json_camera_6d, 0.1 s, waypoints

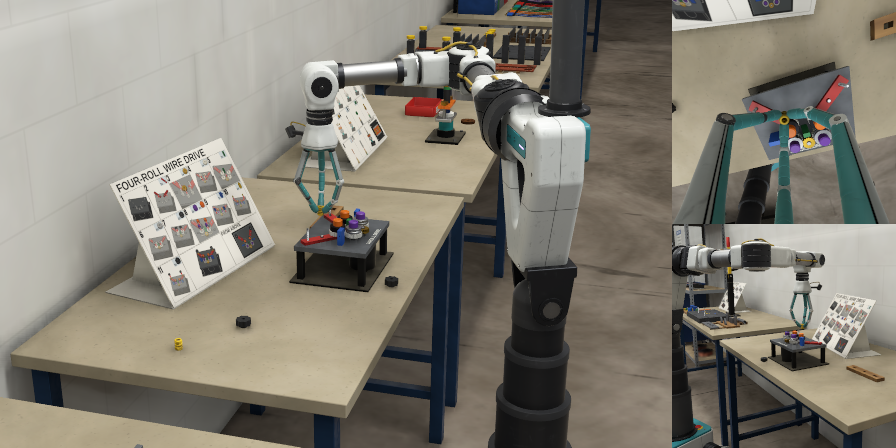R -36 -39 2298, 0 94 35, 90 -16 41, 10, tips 0 -11 199, 10 6 199, -10 6 199. Base. Camera 927, -1 -94 -35
{"arm": {"position": [-0.036, -0.039, 2.298], "rotation": [-0.440, -0.311, 0.843, 0.898, -0.155, 0.411], "gripper": 0.010, "thumb": [0.000, -0.011, 0.199], "index": [0.010, 0.006, 0.199], "middle": [-0.010, 0.006, 0.199]}, "base": [0.000, 0.000, 0.000]}

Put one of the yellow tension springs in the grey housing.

{"arm": {"position": [-0.029, -0.057, 2.334], "rotation": [-0.360, -0.328, 0.873, 0.933, -0.132, 0.335], "gripper": 0.000, "thumb": [0.000, -0.001, 0.196], "index": [-0.003, -0.003, 0.193], "middle": [0.003, -0.002, 0.194]}, "base": [0.000, 0.000, 0.001]}
